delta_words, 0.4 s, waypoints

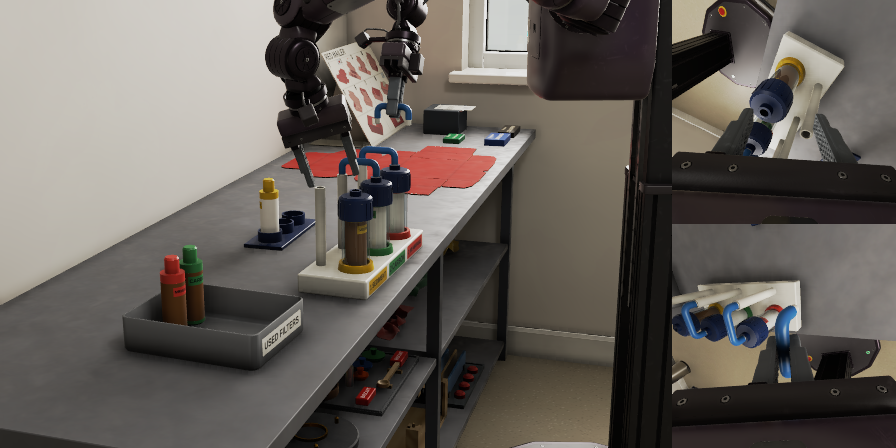R 109 329 1986, -15 91 -38, 32 41 85, 11. L -10 373 1636, 28 93 23, -96 27 8, 65. Base. Camera 582, 0 27 96, 100 1 0

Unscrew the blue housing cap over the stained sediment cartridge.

R tipaway 0 close 11 L right 8 up 2 away 4 tipaway 8 cw 28 tipleft 9 B500500499
